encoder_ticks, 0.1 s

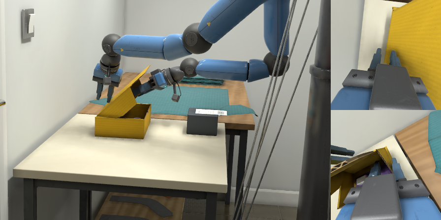R joints 0 -13 104 -7 -29 22, 548 -227 119, 88 -6 -48, -18 -96 -21, 35. L joints -23 39 49 18 -69 -72, 652 -98 118, 20 -40 -90, -98 -2 -21, 28. Torso joints 758. Base. Camera 261 1841 510, 8 -97 -21, -99 -9 4
2045,1900,3226,1967,1713,2300,35,1786,2496,2604,2254,1267,1230,28,758,0,0,2048

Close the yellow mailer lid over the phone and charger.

2045,1901,3226,1968,1712,2300,38,1786,2495,2599,2254,1271,1230,28,758,0,0,2048
